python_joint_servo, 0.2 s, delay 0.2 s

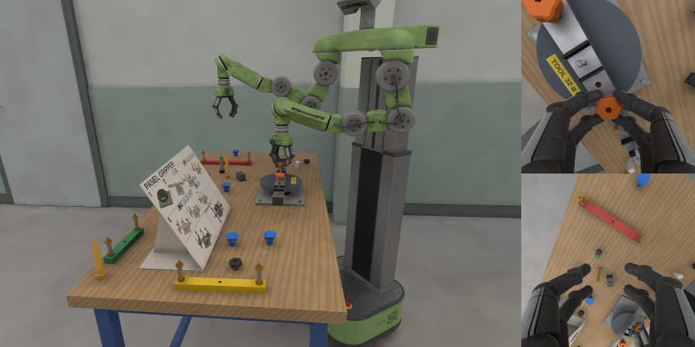R joints 34 23 88 7 105 164 -105, 491 -480 303, 0 0 -100, -100 7 0, 48, tips 19 -32 147, 18 32 147, -18 32 147, -18 -32 147. L joints -45 -16 87 36 129 136 -71, 384 -104 120, -1 0 -100, 43 -90 0, 13, tips 20 14 144, 18 -16 145, -18 -12 144, -18 13 144. Torso joints 766. Base. Camera 1126 1099 572, -44 -84 -33, -88 47 -2
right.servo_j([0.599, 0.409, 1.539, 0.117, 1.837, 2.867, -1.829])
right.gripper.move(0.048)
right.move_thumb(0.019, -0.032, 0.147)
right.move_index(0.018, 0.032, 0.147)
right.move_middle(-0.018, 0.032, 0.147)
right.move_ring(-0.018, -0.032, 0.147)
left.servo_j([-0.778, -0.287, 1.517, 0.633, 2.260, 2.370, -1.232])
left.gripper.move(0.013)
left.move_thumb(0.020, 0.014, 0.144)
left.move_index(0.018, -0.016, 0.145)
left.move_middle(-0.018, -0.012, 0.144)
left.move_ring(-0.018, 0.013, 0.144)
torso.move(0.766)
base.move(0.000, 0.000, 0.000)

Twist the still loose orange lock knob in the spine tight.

right.servo_j([0.600, 0.414, 1.535, 0.115, 1.837, 2.867, -1.829])
left.servo_j([-0.773, -0.287, 1.525, 0.625, 2.269, 2.362, -2.232])
left.gripper.move(0.000)
left.move_thumb(0.018, -0.003, 0.136)
left.move_index(0.019, 0.013, 0.130)
left.move_middle(-0.017, 0.011, 0.132)
left.move_ring(-0.017, -0.013, 0.131)
